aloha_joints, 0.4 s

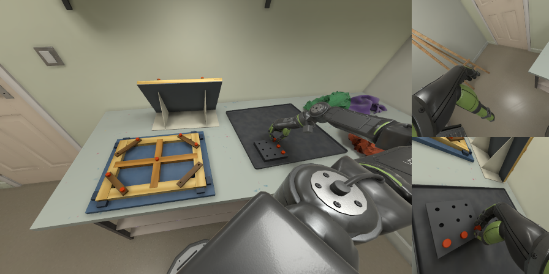R joints 88 115 -107 85 127 -49 -62, 247 -635 46, -1 0 -100, 97 25 -1, 7, tips 15 36 124, 24 57 125, 6 59 125, -9 40 61, -21 40 55. L joints 35 114 10 113 99 -100 52, 296 448 422, 0 0 -100, -82 -57 0, 96, tips 15 12 123, 21 -106 124, 4 -106 125, -13 -107 122, -28 -104 102. Torso joints 379. Base. Head -38 45. Camera 82 -52 550, 55 -44 -71, -62 -78 0
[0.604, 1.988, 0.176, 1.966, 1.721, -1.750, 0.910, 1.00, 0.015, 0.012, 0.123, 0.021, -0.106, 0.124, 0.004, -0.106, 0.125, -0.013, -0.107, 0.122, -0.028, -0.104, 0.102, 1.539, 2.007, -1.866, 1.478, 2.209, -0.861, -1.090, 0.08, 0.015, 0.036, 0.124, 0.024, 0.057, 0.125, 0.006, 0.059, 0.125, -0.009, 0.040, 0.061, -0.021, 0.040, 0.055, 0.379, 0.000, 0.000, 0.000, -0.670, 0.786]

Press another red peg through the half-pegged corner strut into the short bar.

[0.601, 1.989, 0.177, 1.965, 1.721, -1.748, 0.910, 1.00, 0.015, 0.012, 0.123, 0.021, -0.106, 0.124, 0.004, -0.106, 0.125, -0.013, -0.107, 0.122, -0.028, -0.104, 0.102, 1.466, 2.028, -1.694, 1.677, 2.061, -0.860, -0.823, 0.00, 0.016, 0.047, 0.120, 0.023, 0.051, 0.123, 0.005, 0.052, 0.122, -0.009, 0.040, 0.058, -0.021, 0.041, 0.052, 0.378, 0.000, 0.000, 0.000, -0.669, 0.786]
